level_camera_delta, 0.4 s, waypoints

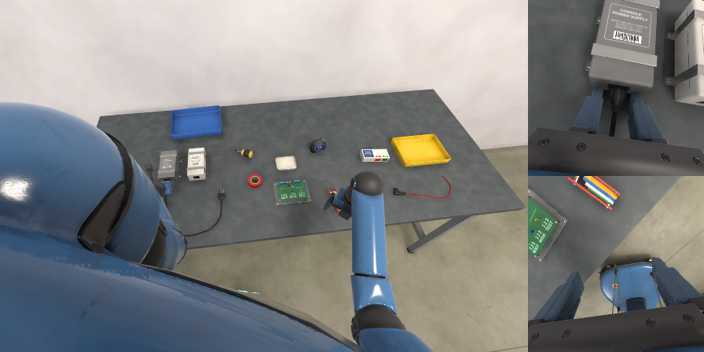R 258 760 350, -2 99 10, 85 7 -52, 94. L -418 909 559, -8 76 65, 99 0 12, 36. Base. Camera 929, 0 83 55, 100 0 0

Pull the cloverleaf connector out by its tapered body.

R500500500 L500500501500500501464 B500500500
